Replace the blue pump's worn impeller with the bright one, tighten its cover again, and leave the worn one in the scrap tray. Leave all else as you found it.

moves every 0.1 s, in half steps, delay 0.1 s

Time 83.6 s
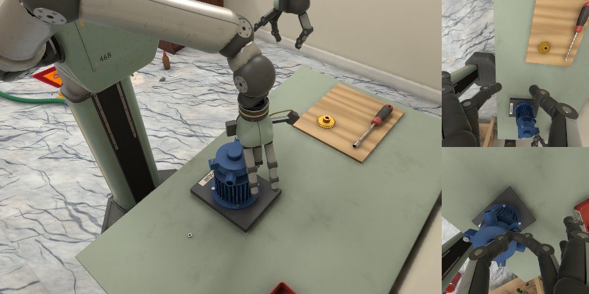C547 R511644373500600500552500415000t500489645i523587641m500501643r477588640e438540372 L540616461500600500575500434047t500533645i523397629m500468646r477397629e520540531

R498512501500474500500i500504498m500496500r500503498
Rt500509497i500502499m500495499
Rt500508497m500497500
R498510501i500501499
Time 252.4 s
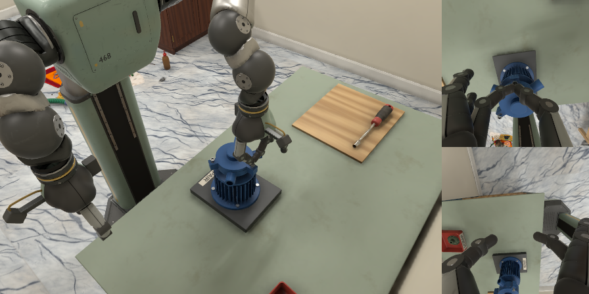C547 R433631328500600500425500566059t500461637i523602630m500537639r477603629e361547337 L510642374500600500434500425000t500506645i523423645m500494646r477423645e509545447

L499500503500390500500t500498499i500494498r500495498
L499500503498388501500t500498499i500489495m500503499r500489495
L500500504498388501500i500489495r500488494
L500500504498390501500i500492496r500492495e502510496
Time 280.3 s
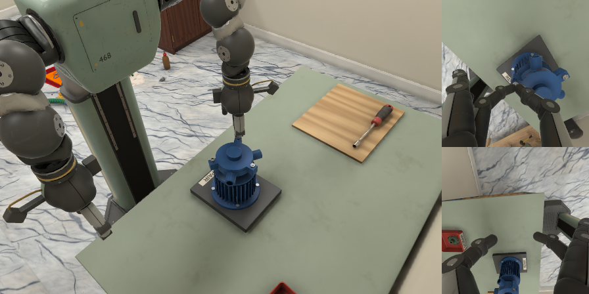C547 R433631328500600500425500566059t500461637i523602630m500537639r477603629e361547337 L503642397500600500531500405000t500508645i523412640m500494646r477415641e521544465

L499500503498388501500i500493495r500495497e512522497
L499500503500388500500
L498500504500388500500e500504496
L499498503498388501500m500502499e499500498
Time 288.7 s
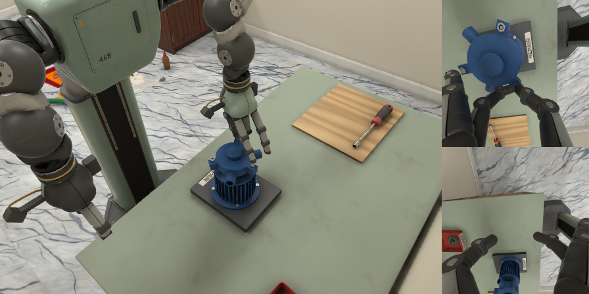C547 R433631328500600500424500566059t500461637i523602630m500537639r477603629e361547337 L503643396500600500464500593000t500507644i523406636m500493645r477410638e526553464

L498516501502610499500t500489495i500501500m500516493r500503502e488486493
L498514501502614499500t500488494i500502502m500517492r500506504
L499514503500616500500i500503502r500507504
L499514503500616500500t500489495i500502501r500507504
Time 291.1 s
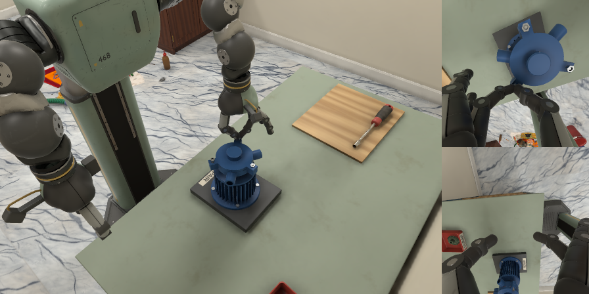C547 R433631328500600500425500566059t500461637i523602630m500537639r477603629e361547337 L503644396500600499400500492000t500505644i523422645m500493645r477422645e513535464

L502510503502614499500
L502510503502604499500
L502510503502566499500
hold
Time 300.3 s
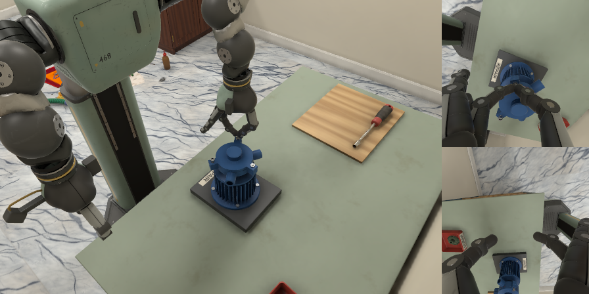C547 R433631328500600500424500566059t500461637i523602630m500537639r477603629e361547337 L503642397500600500598500479000t500507644i523418643m500492645r477413641e524548465

L499500503500388500500i500494496r500493495e498500497
L500500504500390500500t500495498i500494497m500507497r500497497e496496498
L499498506498390501500t500490495i500499499m500514493r500501500
L498498504498390501500t500489495i500504502m500515493r500504503e500500500
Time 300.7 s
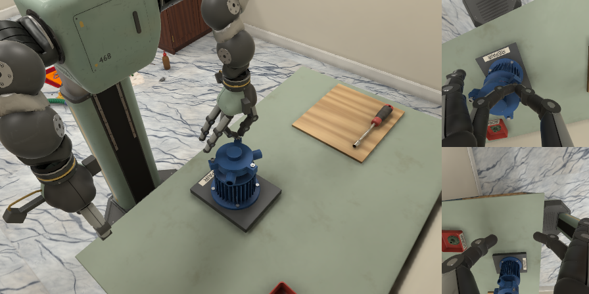C547 R433631328500600500425500566059t500461637i523602630m500537639r477603629e361548337 L503642397500600500575500566000t500506643i523412640m500493644r477408637e524549465

L499500503498388501500t500496499i500507504m500505498r500507504e498496497
L499500503500390500500t500501500i500507504m500499500r500507504e502504496
L498500504498390501500i500501501m500498500r500502501e499500498
L499500503498388501500i500496498m500499500r500500499
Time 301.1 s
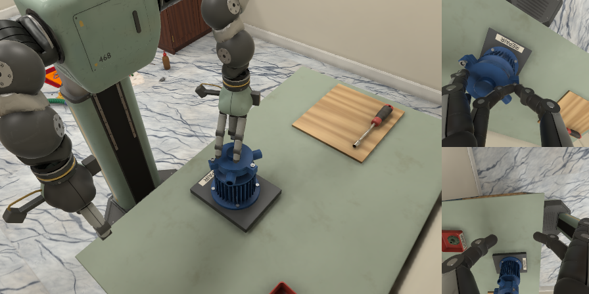C547 R433631328500600500425500566059t500461637i523602630m500537639r477603629e361547337 L503643397500600500512500599000t500507644i523418644m500491645r477414641e524548465

L499498503498388501500t500498499i500493496m500503499r500497498e507516496
L499500503500396500500t500493497i500495497m500511495r500499499
L499510503500434500500t500490495i500501500m500515493r500502501
L498522504500484500500t500493497i500506503m500510495r500507504
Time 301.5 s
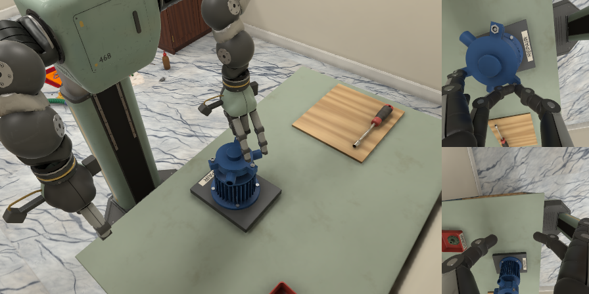C547 R433631328500600500425500566059t500461637i523602630m500537639r477603629e361548337 L503643397500600501445500584000t500506643i523413641m500493644r477413640e525552464

L500516504500544500500t500500501i500507504m500499500e498500497
L499514506500590500500t500499500i500503502m500501501r500503502e491488497
L500514504502608499500t500494498i500499499m500509498r500499499e491486497
L500514504502612499500t500490496i500500499m500513495r500499500e490488495
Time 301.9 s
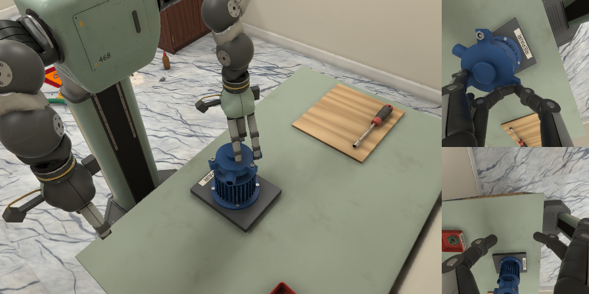C547 R433631328500600500424500566059t500461637i523602630m500537639r477603629e361547337 L503644397501600500494500600000t500506643i523418643m500493643r477418643e524549464

L500514504503614501500i500502501m500513495r500502501
L500514504503616501500i500503502m500513495r500504502
L500514504502614499500i500503502
L499512503502614499500t500489496m500514495r500503501
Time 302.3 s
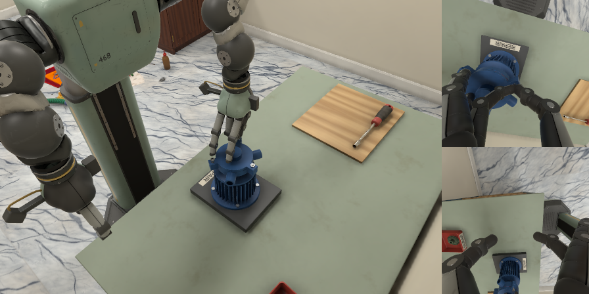C547 R433631328500600500425500566059t500461637i523602630m500537639r477603629e361548337 L503644397501600500577500564000t500506643i523420645m500494643r477421644e522545465

L499512503502614499500i500502501
L501512502502614499500
L501514502502614499500e483482492
L499514503502614499500e480480491
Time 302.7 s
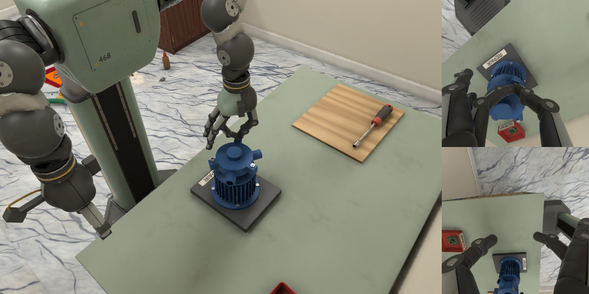C547 R433631328500600500424500566059t500461637i523602630m500537639r477603629e361548337 L503644397501600500600499496000t500506644i523422645m500494643r477422645e518541464

L499512503502614499500e482484490
L499512503503614501500e482486490
L499512503503614501500e479484490
L499512503500614500500e483488492
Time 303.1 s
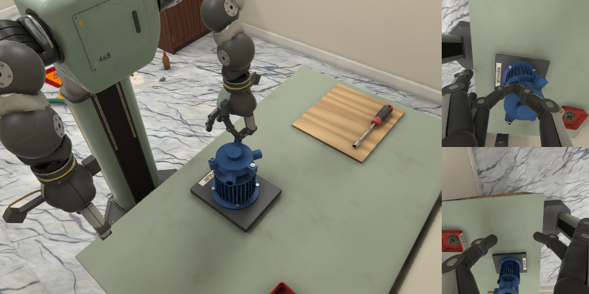C547 R433631328500600500425500566059t500461637i523602630m500537639r477603629e361548337 L503644396500600500564500424000t500505644i523422645m500493644r477422645e514536463

L499512503500614500500e496500493
L498512504502612499500e499504491
L498512504502614499500e502508492
L498512504502616499500e500506493
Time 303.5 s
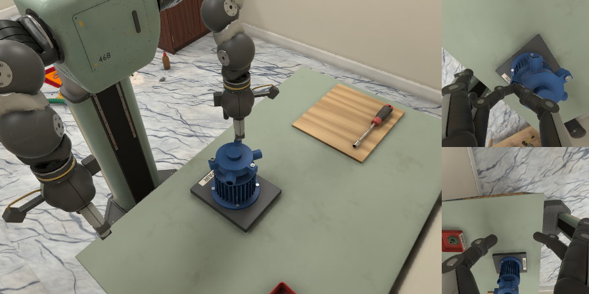C547 R433631328500600500425500566059t500461637i523602630m500537639r477603629e361548337 L503644396500600500487500401000t500505644i523422645m500493644r477422645e513535463

L498512504502614499500e504508495
L499512506502614499500e501504494
L499512506500614500500e501504494
L500512504500614500500e506510494
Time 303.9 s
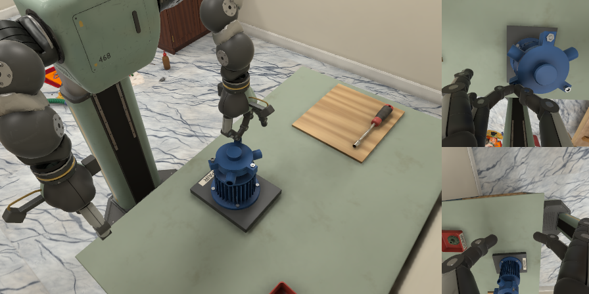C547 R433631328500600500425500566059t500461637i523602630m500537639r477603629e361547337 L502644396501600500418500442000t500505644i523422645m500493644r477422645e512534463

L500512504502614499500
L500512504502614499500
L500512504502614499500t500494497i500499499m500509497r500499500
L502512506502608499500t500497499i500495497m500503500r500495498
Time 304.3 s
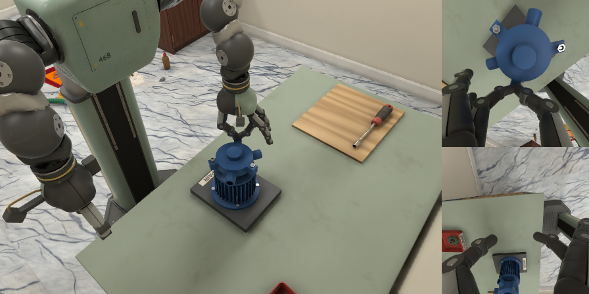C547 R433631328500600500425500566059t500461637i523602630m500537639r477603629e361547337 L502644396500600500403500522000t500505644i523422645m500494644r477422645e509532463

L502512506502568499500i500491495m500503500r500491496
Lt500497499i500491495m500504499r500491495
Lt500496499i500494497m500506499r500494497
Lt500495498i500498499m500507498r500498499
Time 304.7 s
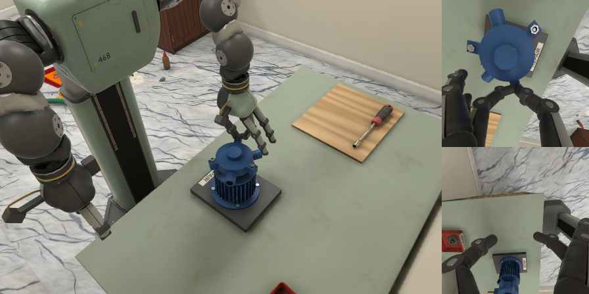C547 R433631328500600500425500566059t500461637i523602630m500537639r477603629e361547337 L502644396501600500413501550000t500505643i523413640m500493644r477413640e508530462

L502508506t500494497i500501501m500509497r500501500
L500492507501502502500t500493497i500503502m500510496r500502501
L500472507501498502500t500492497i500504502m500511496r500503502
L498458501500478500500t500491496i500504502m500513494r500504502
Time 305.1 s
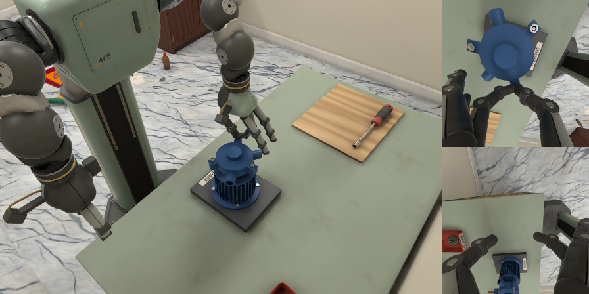C547 R433631327500600500425500566059t500461637i523602630m500537639r477603629e361548337 L503642397500600501413500549000t500506644i523415641m500493645r477414641e507529464

L494460499500454500500t500490495i500504502m500514494r500505502
L491476497500428500500t500489495i500504502m500515493r500504502
L490494492498410501500i500504502r500504502
L491500489498402501500i500504502e514520489
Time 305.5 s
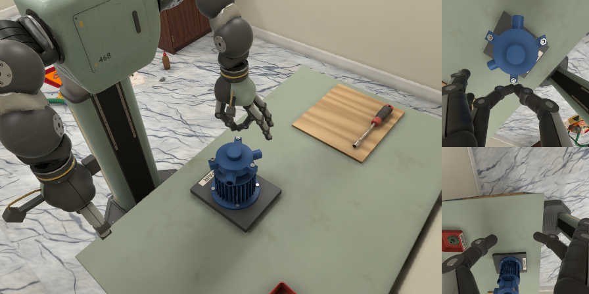C547 R433631328500600500425500566059t500461637i523602630m500537639r477603629e361548337 L501637395500600500400500492000t500505644i523420644m500493645r477420644e509530465

L492502491500402500500r500503501
L490500492500402500500t500495498i500507503m500507498r500507503
L488500493498400501500t500500499i500502501m500501500r500502501
L490500495498400501500i500495498m500501500r500495498
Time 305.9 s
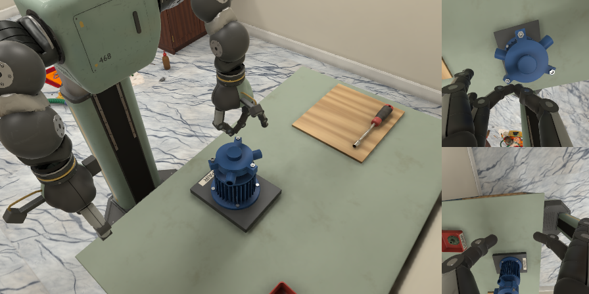C547 R433631328500600500425500566059t500461637i523602630m500537639r477603629e361548337 L499637392500600500432500427000t500506644i523424646m500492645r477424646e512535463

L491500494500400500500i500490495r500490495
L490500492500402500500i500490494r500489495e505518482
L489500490500402500500i500492495r500492495
L490498492498402501500i500494497r500495497
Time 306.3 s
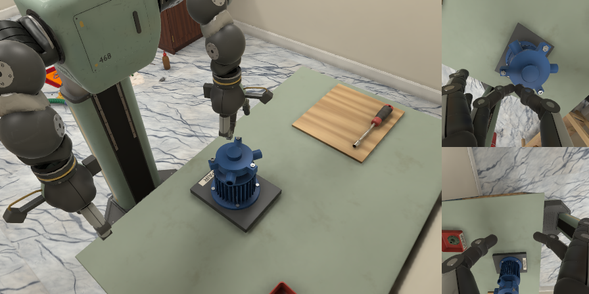C547 R433631328500600500424500566059t500461637i523602630m500537639r477603629e361548337 L497637390500600501490501400000t500507644i523414641m500492645r477413641e514539460

L491500494498400501500i500496498r500497498
L491500494500400500500
L490500492500402500500e501520480
L489500490498402501500t500498499e499512484
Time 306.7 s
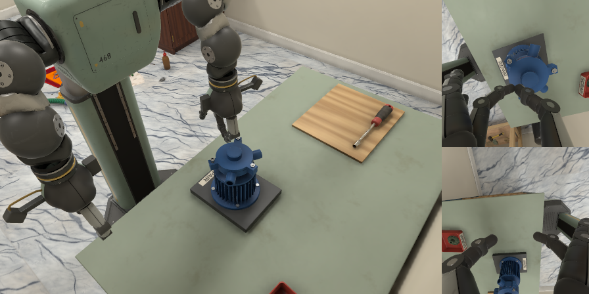C547 R433631328500600500424500566059t500461637i523602630m500537639r477603629e361548337 L495637388500600500567500426000t500507644i523410639m500492645r477410639e516544457

L490498492498400501500e491502487
L490498492500402500500t500497499e493504485
L490498492500402500500r500499500e489500486
L490500492498402501500m500503499e491502487
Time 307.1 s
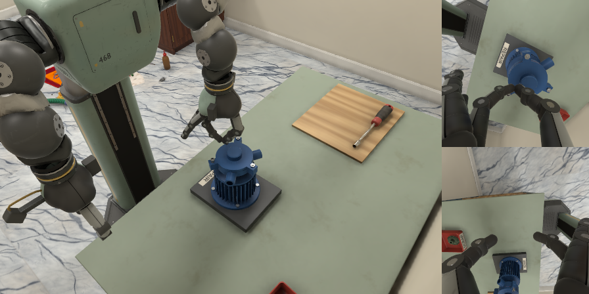C547 R433631328500600500425500566059t500461637i523602630m500537639r477603629e361547337 L493637386500600501598500482000t500507644i523410639m500492646r477409638e515544454

L491500494497400499500e491500489
L491498494498400501500r500496497e491502487
L490498492500400500500e493506485
L490498492500402500500e490502485
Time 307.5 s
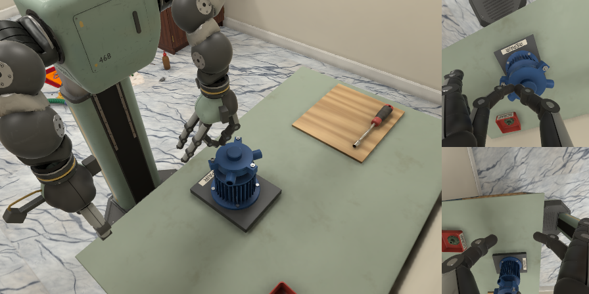C547 R433631328500600500425500566059t500461637i523602630m500537639r477603629e361547337 L491637383500600500584499554000t500507644i523410639m500492645r477406637e513545452

L490500492498402501500e494506487
L490498492498400501500e491502489
L491500494498402501500e492504488
L491498494498402501500e488498489
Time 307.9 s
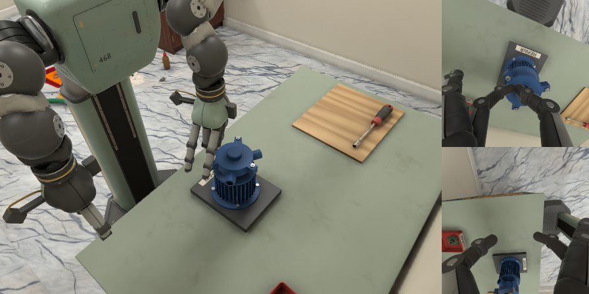C547 R433631328500600500425500566059t500461637i523602630m500537639r477603629e361548337 L489637381500600500526500597000t500507644i523410639m500492645r477405636e511545450

L491498494498404501500e491504487
L491498494500410500500e497514485
L492500495498422501500e502518484
L493500497498440501500
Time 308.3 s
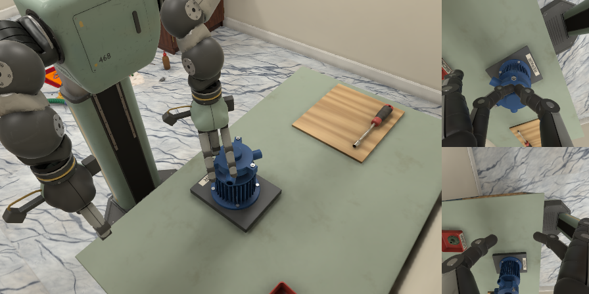C547 R433631328500600500425500566059t500461637i523602630m500537639r477603629e361547337 L487637379500600500455500590000t500507644i523410639m500492645r477405636e511547448

L497498499500462500500
L498498501500480500500
hold
hold
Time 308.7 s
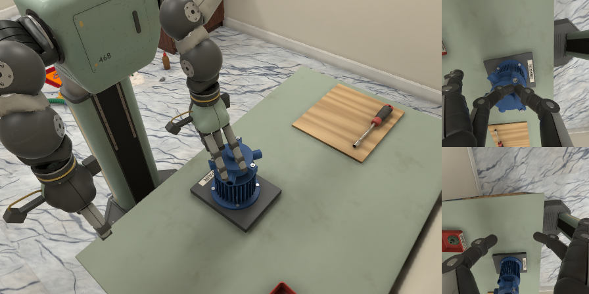C547 R433631328500600500425500566059t500461637i523602630m500537639r477603629e361547337 L487637378500600501444500583000t500507644i523410639m500492645r477405636e511548447

hold
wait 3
L498518504
L497538507
L499540506
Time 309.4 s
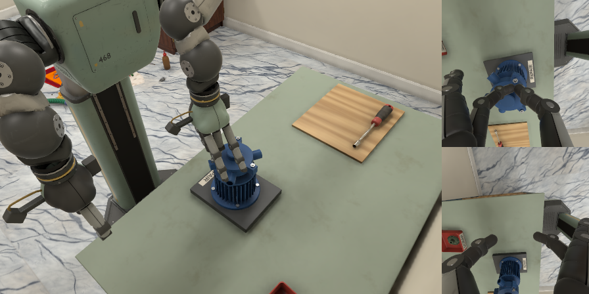C547 R433631328500600500425500566059t500461637i523602630m500537639r477603629e361547337 L486640379500600501444500583000t500507644i523410639m500492645r477405636e512550446

L500528504500508500500
L500516504500546500500
L499516506502588499500t500493497i500499499m500507498e486486497
L500514504502608499500t500488495i500503501m500514495r500501500e482480497
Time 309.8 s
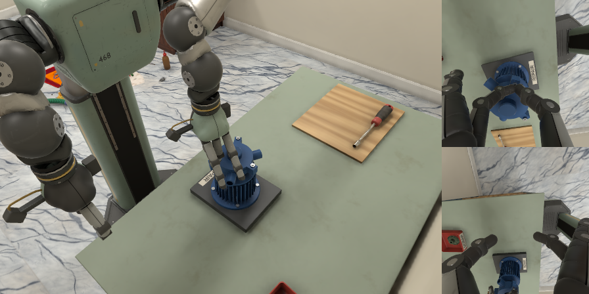C547 R433631328500600500424500566059t500461637i523602630m500537639r477603629e361547337 L487643379500600500474500597000t500507644i523410639m500494643r477405636e511549446

L500514504502612499500i500506504m500515494r500503502e482480497
L500514504502612499500t500488495i500507504r500503502e482482497
L502514506502612499500i500506503r500501501e481482496
L502512503502612499500i500506503e478482495
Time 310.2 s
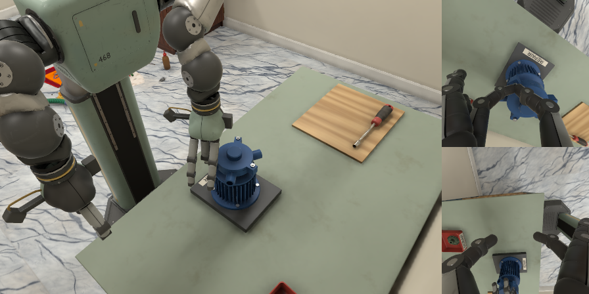C547 R433631328500600500425500566059t500461637i523602630m500537639r477603629e361547337 L487643379500600499554500584000t500506644i523417642m500494643r477412640e507543447

L502512503503612498500i500505502r500499499e477482494
L502512503502614499500i500504502e475482495
L502512503502614499500e475482495
L501512502502614499500r500503502e472482494
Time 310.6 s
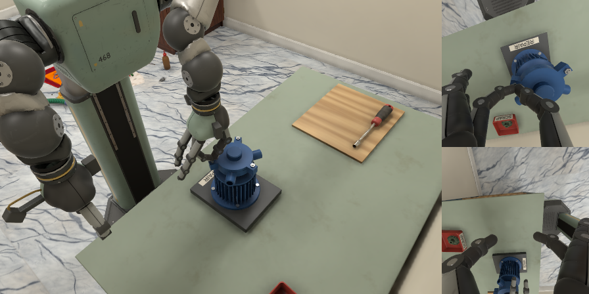C547 R433631328500600500425500566059t500461637i523602630m500537639r477603629e361548337 L487643379500600500599500516000t500506644i523422645m500494643r477411640e502538447

L501512502502612499500r500505503e471482492
L501510502502612499500e470484493
L501510502502612499500r500502501e478492492
L501510502501614497500r500502501e486496493
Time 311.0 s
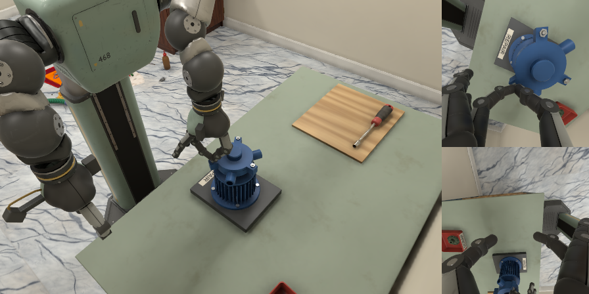C547 R433631328500600500425500566059t500461637i523602630m500537639r477603629e362548337 L487644378500600500585500447000t500506644i523422645m500494643r477415642e496533447

L499510503501612497500e496502493
L499510503502614499500r500502501e500508493
L500510504502612499500e501508494
L499510506502612499500e501506494
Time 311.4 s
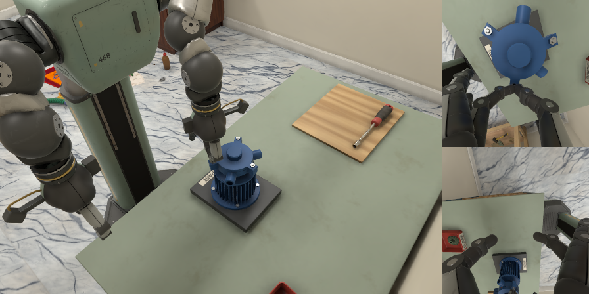C547 R433631328500600500425500566059t500461637i523602630m500537639r477603629e361548337 L487644378500600500518500402000t500506644i523422645m500494643r477417643e495533447

L499510506502614499500r500502501e500506493
L500510504502612499500e498504494
L500510504501612497500e498504494
L500510504501612497500e504508495
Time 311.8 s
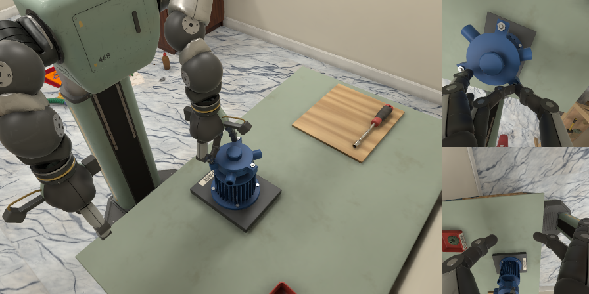C547 R433631328500600500425500566059t500461637i523602630m500537639r477603629e361547337 L486644378500600500439500421000t500506644i523422645m500494643r477418644e495533447

L500510504502614499500t500491496m500511497e501506494
L500510504502612499500t500495498i500498499m500505500r500499499e498504494
L500510504502612499500i500493497m500504500r500496497e501506494
L500510504502612499500i500491496m500505499r500494496e494502494
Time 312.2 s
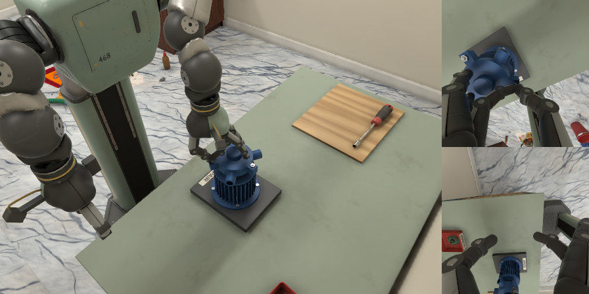C547 R433631328500600500425500566059t500461637i523602630m500537639r477603629e362547337 L486644378501600500400501491000t500507645i523421644m500494644r477419644e495533447

L500510504500606500500t500493497m500506499
L500510504500566500500t500492496i500498498m500507498
L499510503500526500500t500491496m500508497r500500501
Lt500490496i500501500m500510497r500502501
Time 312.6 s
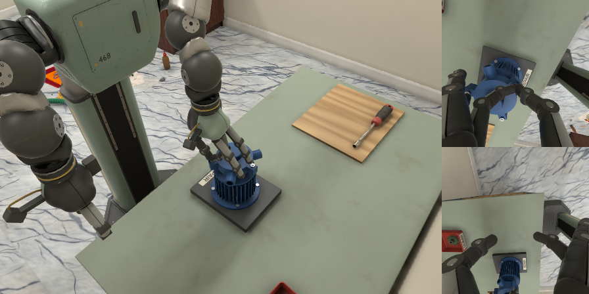C547 R433631328500600500425500566059t500461637i523602630m500537639r477603629e361547337 L486644379500600500413500549000t500507645i523414641m500494643r477413640e492531447

Lt500490495i500502501m500511496r500504502
L499506503t500489495i500504502m500512496r500503501
L501494502t500488494i500505503m500513495r500504502
L501484502500494500500i500505503m500514494r500504502
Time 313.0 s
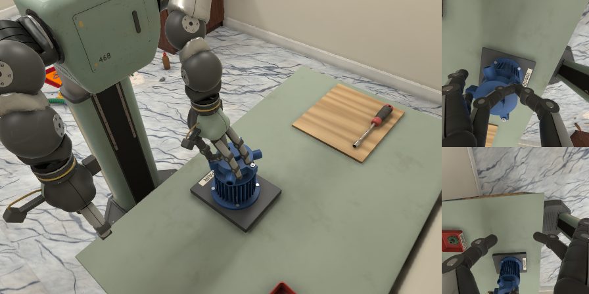C547 R433631328500600500425500566059t500461637i523602630m500537639r477603629e361548337 L486643379500600500413500550000t500506644i523417642m500494644r477417642e492530447

L501484502500454500500i500504502r500504502
L499490503498412501500r500503502
L500498504498394501500i500502501r500502501
L499500503498390501500r500502501
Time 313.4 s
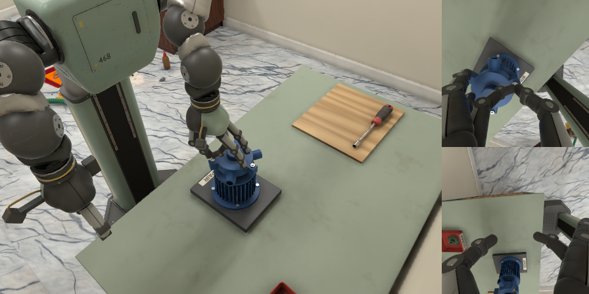C547 R433631328500600500425500566059t500461637i523602630m500537639r477603629e361547337 L487641378500600500400500498000t500506644i523421644m500494645r477421645e497533448

L499500503501390502500i500501501
L499500503500390500500
L499500503498390501500t500491496i500504502m500511495r500504501e522524493
L499500503498388501500t500498499i500505502m500501500r500506502
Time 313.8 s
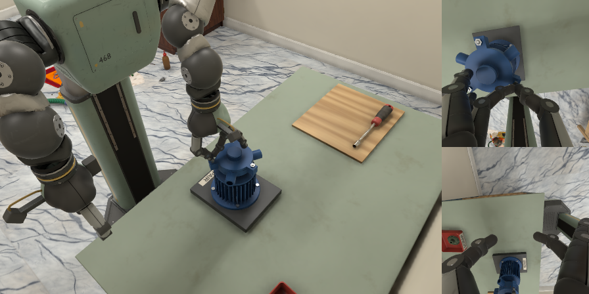C547 R433631328500600500425500566059t500461637i523602630m500537639r477603629e361547337 L487642378500600500434500425000t500506644i523422645m500494645r477423645e503538448

L499500503498388501500t500499499i500498499m500499500r500498499
L499500503500388500500i500492496r500491496
L499500503500390500500i500488494r500488494
L499500503498390501500i500490495r500490495
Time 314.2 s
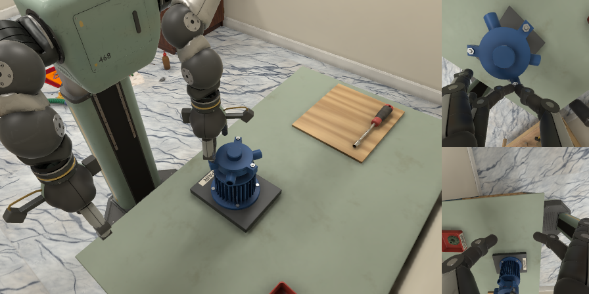C547 R433631328500600500424500566059t500461637i523602630m500537639r477603629e361547337 L487642378500600500511500401000t500507644i523418643m500492645r477418643e508544447

L500500504498390501500i500493496r500493496e516526495
L500500504500390500500i500496497m500502500r500495497
L498500504500388500500i500497498e501510494
L499500503498388501500t500498499r500498499e500506496
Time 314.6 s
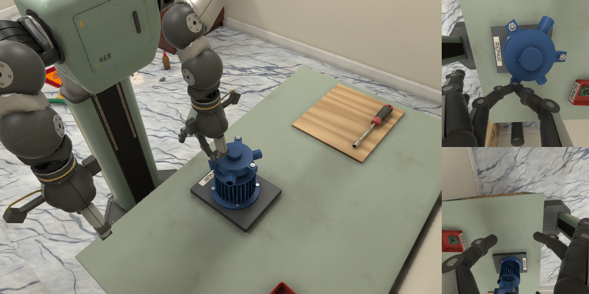C547 R433631328500600500425500566059t500461637i523602630m500537639r477603629e361548337 L487642378500600500581500441000t500507644i523411639m500492645r477411639e511548446

L499498503498390501500e498500497
L500500504498390501500e501504497
L500500504500390500500e498500497
L500500504500390500500t500497499m500502499e500506496
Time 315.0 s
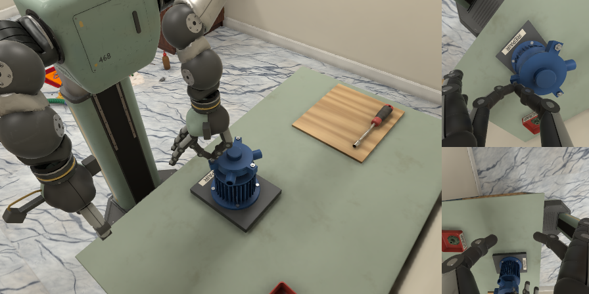C547 R433631328500600500425500566059t500461637i523602630m500537639r477603629e361547337 L487642379500600500598500521000t500507644i523409638m500492645r477410638e511549446

L499498503498390501500m500503499e499500498
L498498504498390501500e502506499
L499498503498388501500e499500498
L499500503498388501500e501506497
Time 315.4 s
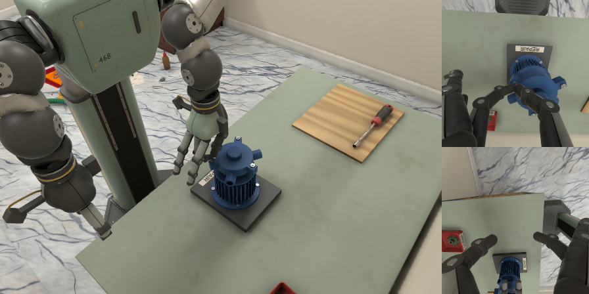C547 R433631328500600500425500566059t500461637i523602630m500537639r477603629e361547337 L487642379500600500551500586000t500507644i523409638m500492645r477410638e511549446

L499498503498390501500e498500497
L499500506498388501500e501506497
L498498504498390501500
L498502504498398501500
